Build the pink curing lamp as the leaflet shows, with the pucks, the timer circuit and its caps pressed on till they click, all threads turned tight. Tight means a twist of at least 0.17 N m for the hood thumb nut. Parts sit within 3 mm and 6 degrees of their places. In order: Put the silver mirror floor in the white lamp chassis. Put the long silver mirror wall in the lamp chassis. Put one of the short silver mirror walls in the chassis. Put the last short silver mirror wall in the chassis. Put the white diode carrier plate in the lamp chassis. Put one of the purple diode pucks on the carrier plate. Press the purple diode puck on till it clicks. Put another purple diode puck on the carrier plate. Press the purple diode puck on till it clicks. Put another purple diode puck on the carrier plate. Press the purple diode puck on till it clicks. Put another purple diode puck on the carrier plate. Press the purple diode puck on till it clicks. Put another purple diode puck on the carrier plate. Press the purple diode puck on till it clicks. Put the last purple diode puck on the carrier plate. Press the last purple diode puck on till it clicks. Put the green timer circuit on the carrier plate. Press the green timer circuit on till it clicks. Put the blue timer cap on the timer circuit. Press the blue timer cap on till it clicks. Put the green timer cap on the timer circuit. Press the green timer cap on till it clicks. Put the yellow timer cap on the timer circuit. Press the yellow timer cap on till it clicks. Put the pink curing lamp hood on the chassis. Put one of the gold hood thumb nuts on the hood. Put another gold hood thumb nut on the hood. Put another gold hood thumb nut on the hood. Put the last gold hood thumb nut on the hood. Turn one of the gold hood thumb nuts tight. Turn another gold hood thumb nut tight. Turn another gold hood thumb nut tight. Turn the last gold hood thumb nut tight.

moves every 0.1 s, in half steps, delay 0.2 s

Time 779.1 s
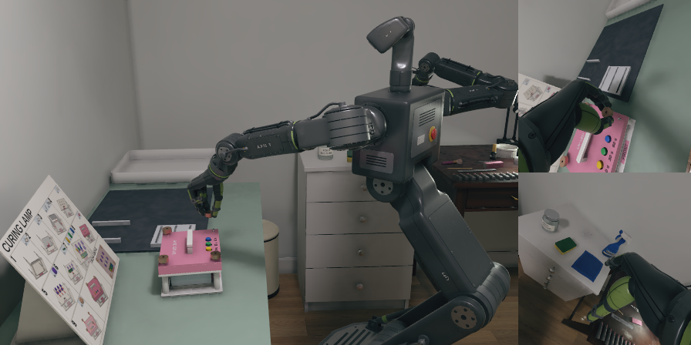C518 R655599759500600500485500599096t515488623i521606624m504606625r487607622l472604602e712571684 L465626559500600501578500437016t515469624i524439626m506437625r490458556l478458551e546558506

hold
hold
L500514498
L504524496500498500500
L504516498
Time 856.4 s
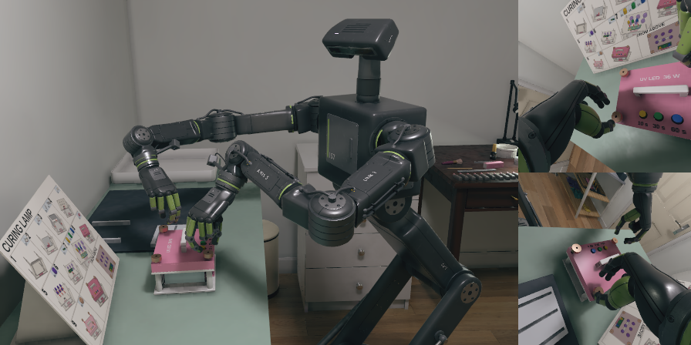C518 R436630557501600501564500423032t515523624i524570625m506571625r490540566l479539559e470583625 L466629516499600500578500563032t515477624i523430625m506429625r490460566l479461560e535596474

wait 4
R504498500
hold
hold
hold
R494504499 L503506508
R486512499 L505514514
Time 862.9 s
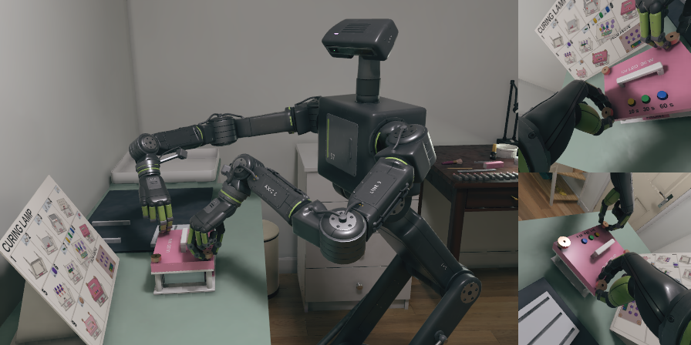C518 R433636557501600502523502403017t515530624i523562624m507563625r490540564l479539557e470588637 L467635519500600500598500522017t517469624i524438625m506437624r490460563l479461557e544604469

R502494500498582502500m499492497 L502496498502582500500t499487496i499507498m500507498l501499498
R502494500498578500500t502515496i499495499m499490496r500500497l500500498 L502496500502580500500r500500497l500499498e514478483
R502496498498576500500i499494499r500500497l500500498 L502496500502576500500t499487496m500508497r500500497l500500498
R500496500500578500500 L502496500502578500500l500500498
R500496500500582500500 L502498500502582500500
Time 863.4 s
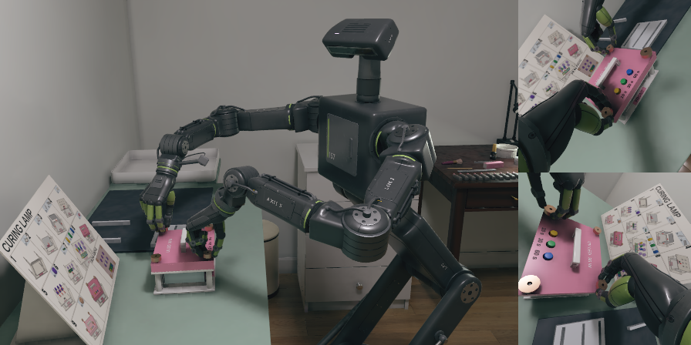C518 R433637557501600501448501414016t515531624i523562625m506563625r490540560l479540554e471583648 L467635519500600500585500447016t516469624i523439625m506437625r490460559l479460554e549598463

R502496500500588500500i499494498m500490496r500501498l500501498 L502496500500586500500r500499498l500499498
R502496500500594500500 L502496502500592500500
R500496500500600500500 L502496502500598500500
R502496502500602500500r499501499l500501499e495504415 L502496502502602502500t498486496r499499499l500499499
R502496502500596500500t501510497i499497499m499494498r500501500l500501500 L504496502502596502500t499491497i499504499m500505498e426470562
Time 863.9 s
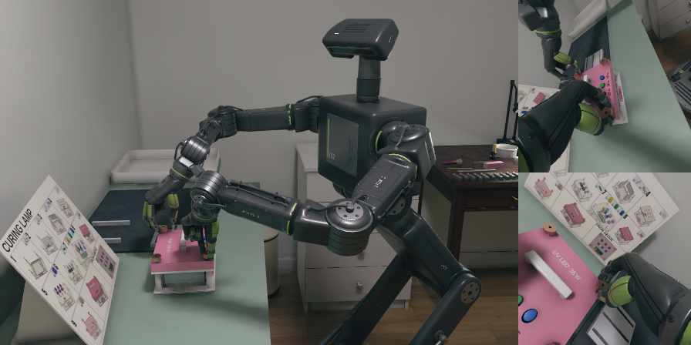C518 R433637557501600501402501482016t515530624i523561625m507562625r490541557l479541551e470584637 L467635519501600500518500402016t516469624i523439625m506437624r491459557l479459551e538598471

R502496502500576500500t500502500i500499500m500498500r500500501l500500501 L504496502500576500500t500498500i500501500m500501500r500500501l500500501
R504496502502546500500t500499500i500502500m500502500r500499501l500499500 L504496504498546500500t500501500i500498500m500498500r501501501l500501501
R504496502502502500500t501497500i500504500m500504500l500499500 L504496504498502500500t500503500i500496500m500496500
R504498502500460500500t501494499i500507500m500507499l500499501e497492536 L502498502498460500500t499504499i500493500m500494500r500500501
R502498502500426500500t500494500i500507500r500500503 L502500500498426500500t498505500i500493501r500501502l500500502
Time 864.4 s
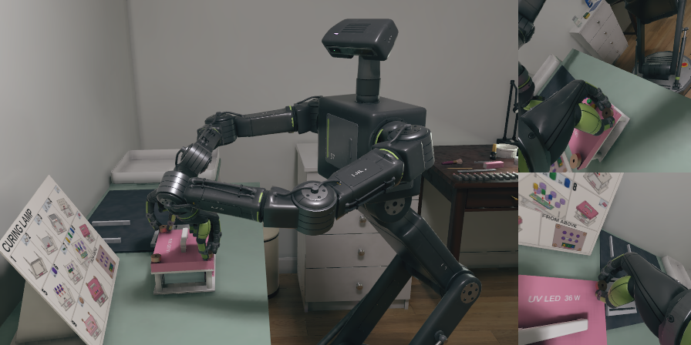C518 R433636557500600501406499533021t515528624i523564625m506565626r490540558l478541551e470584624 L467635519501600501466501406021t517473624i523437625m506435624r491460557l478459552e527593481

R502498502500406498500t499497500r500499504l501499505 L502500500498406500500m500497500r499499505l501501505e568512436
R502498502500400498500l501499504 L502500500498400502500t499502500r499500504
R502498500500400500500r500501504e508496571 L502498500500400502500m500499501r500501503l500500502
R502500500500406500500r500501504l500500502 L502498500502406502500i500499500r500501503l500500502
R500498500498414500500e505494533 L502498500500414500500r500500502
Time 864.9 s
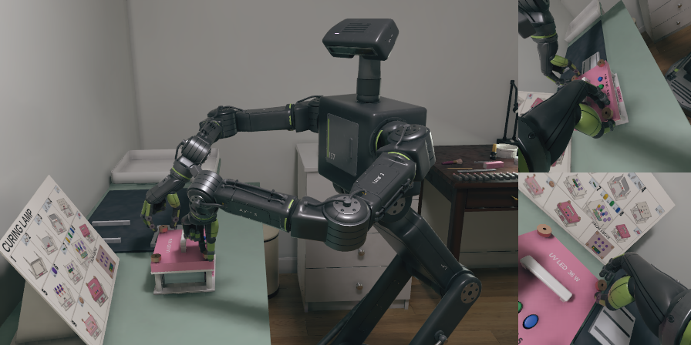C518 R433636557501600502412502453032t515523624i523570625m506571625r490540562l479539556e470583643 L467635519500600500547500412032t515477624i523430626m506430625r490460562l479460556e544596466

R500498502498420500500r500500502l500500502 L502500502500420500500t500500501r500500502e521518492
R500496502498422500500 L500498502500422502500r500500502l500500502e509544509
R500498500498424500500r500500501l500500502 L500498500500424500500
R502498500500424500500 L500498500500424500500r500499501
R504500500500422500500 L502498500500422500500l501501501
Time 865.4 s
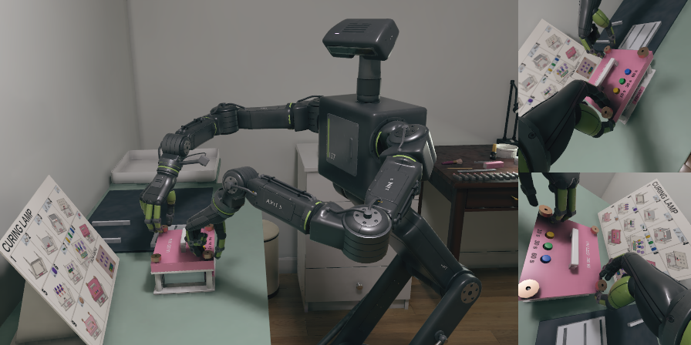C518 R433636557501600501470501405032t515524624i523570625m506571625r490540566l478539559e471583647 L467635519500600500595500469032t515477625i523430626m506430626r490460566l478460559e549601464

R504498500500416500500t500504500i500492500m500496500 L502498500500416500500t500494500i500506500m500506500
R502500500500408500500l501500500 L502498500498408500500
R504500500500412500500t500504500i500496500m500496500 L502498500498412500500t500494500i500506500m500506500
R504498500500430500500t500504500i500497500m500496500 L502498500498430500500t500497499i500502499m500502499
R504496500500456502500t500499500m500496500 L502500500498456500500t500491497i500505498m500504498r500500498l500500498
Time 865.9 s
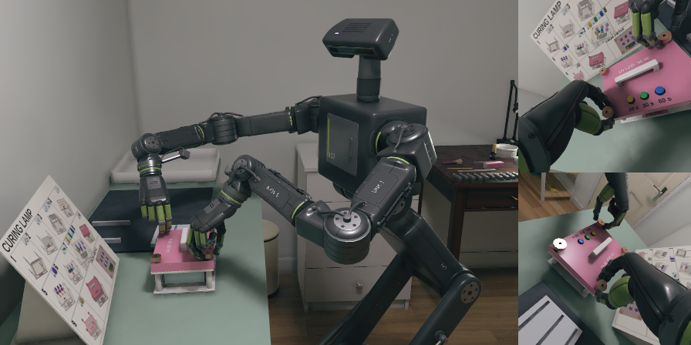C518 R434636557502600501547500412023t515527624i523564625m506567625r490540566l479539560e470588629 L467635519500600501589500546021t515472625i523435626m506435626r490460566l479461560e539605473

R504496500500480502500t500502499i500501500m500501500 L502498500500480500500t501485496i499507498m499507497r500500497l500500497
Rt500508498i500499499m500499499r500500498l500500499 Lt502483495i499508498m499508497
Rt501514496i499496498m500497498r500500497l500500497 L502498500r500500497l501500497
Rt501517495i499494498m499494497 L502498500t502484495i499508498r500500497
Rm499495499r500500497l501500497 Ll501499498
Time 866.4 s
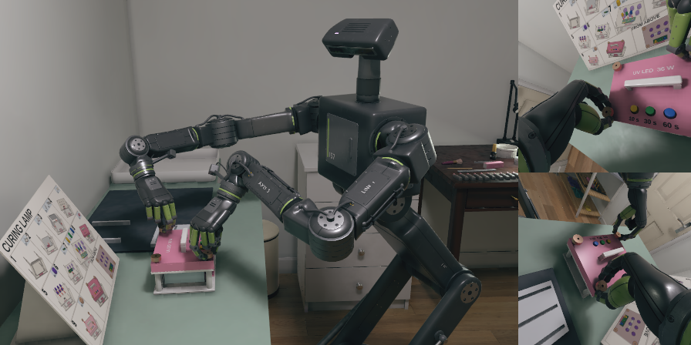C518 R433636557502600501564500423019t516529624i523562624m506563624r490540564l479539558e470587621 L467635519500600500577500563016t515469624i524437625m506438625r490460563l479461557e536606478

Ri499494499r500500497 Lr500500497l500500498
Rm500496499l501501498 L502498498
Rt500515496r500500497l500500498 L502498496r500500497l500500498
Rl500500498
Rt500516495i500494498m500495498r500500497l500500498
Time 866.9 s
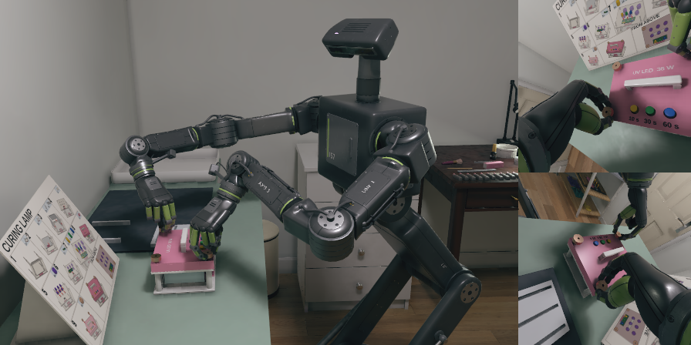C518 R433636557502600501564500423017t516530624i523561625m506562624r491540560l479540555e470587621 L467635519500600500578500563016t515469624i524438625m506438625r491460559l479461554e536606478

Rl500501498 Lr499499499l500499499
R502498498500504502500 L502498498500504500500
R502498498500522502500r499501499l500501499 L502498498500522500500t502485495m500505498l500499499
R502496498500544500500 L502498498500544500500r500499499l500499499
R502496498500570500500 L502498498500570500500
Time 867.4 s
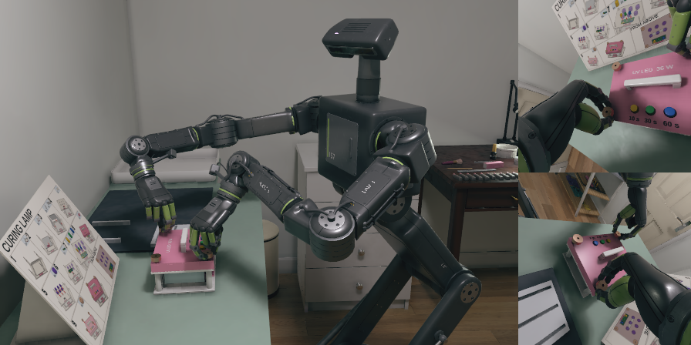C518 R433636557501600501559500419016t516530624i524561624m506562624r490540557l479541552e470587624 L467635519500600500582500557016t516469624i524438625m506438624r490459557l479459552e537606476

R500496498500590502500r500501499l500501499e502498593 L502498498502588500500e553482448
R502496498500592502500 L502498498502590500500i498508497r500498499
R502496498498586500500 L502498500502586500500
R500496498498580500500t502515496r500502499 L502498500502582500500
R500496500498576500500 L502496500502578502500e511478485
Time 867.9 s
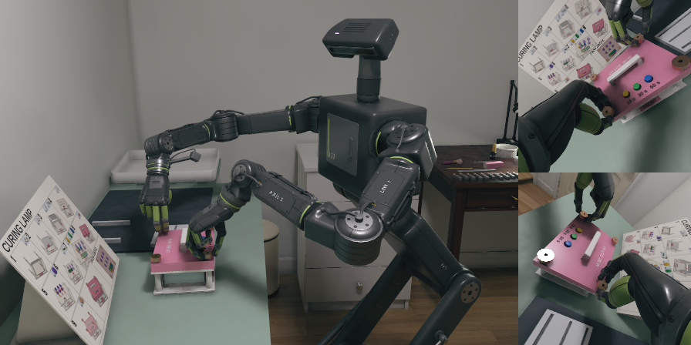C518 R434637557501600502486502401016t514530623i524560624m506563624r490541556l478542551e471586645 L467635519501600500599500486016t517468624i524437625m505438624r490457556l478459551e548602465

R500496500500576500500 L502496500502576502500
R502496500500580500500 L502498500500580500500
R502496500500584500500 L502496502500582500500t499485495i498510497m501506498
R500496502498588500500 L504496502500588500500
R500496502500594500500t503511497 L504496502500596500500
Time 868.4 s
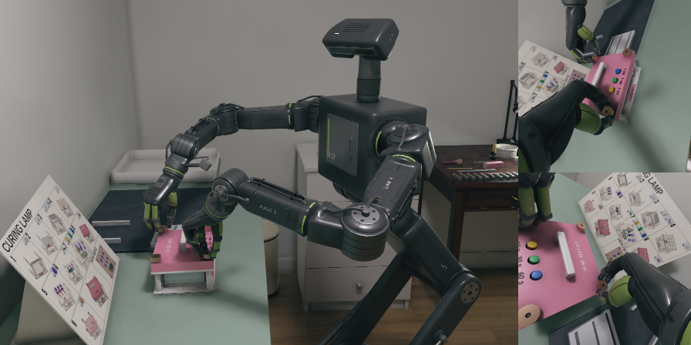C518 R433637557501600501423502436016t514531624i524561624m506564624r490543556l478542551e471582646 L467635519500600500563500423016t516468624i524437625m506438625r490457556l478459551e547599465

R502498502500600500500t503509498i499496499m500495499 L504498502500600500500
R502498502500602500500e495502413 L506498503500602500500e427476560
R504498504500592500500t501505499i499497499m500497499 L506496503500592500500t501492498i499505499m500504499
R504498504502572500500t499501500i500499500m500500499 L506496501500572500500t501499500i500499500m500501500
R504498502502538500500t499499500i500501500m500502500 L504496500500538500500t501501500i500498500m500498500
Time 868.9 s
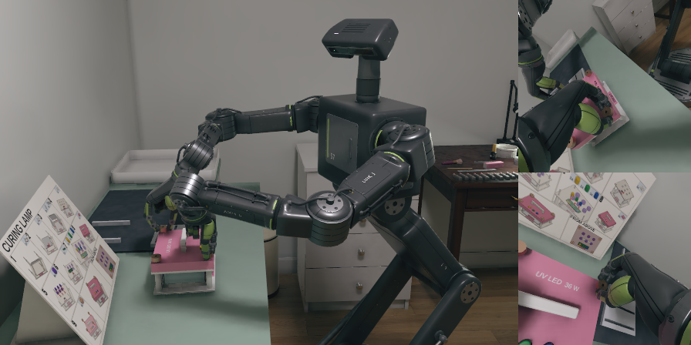C518 R433636557500600501402500521017t516530624i524561625m506563625r490543556l478542551e469583627 L467636519500600501478501402016t514469624i523437625m506437625r490457556l478459551e530595479

R504498502500492500500t499497500i500504500m500504500 L504496500498492500500t500503500i500496500m500496500e505494494
R504498502500452500500t500495500i500506500m500505500r500499501l500500501 L504498500498450500500t500506500i500494500m500493500r500501502l500501501e536506461
R502496502500420500500t500494500i500507500r500498504l500498504 L502498500498420502500t500506500m500493500r500502504l500501503
R502496500500404500500t500496500l500499503e501492582 L502500500500404502500m500496500r500503505
R502498500500398500500m500502501r500499506l501498505 L500498500500398500500m500499500r500501506l501501505
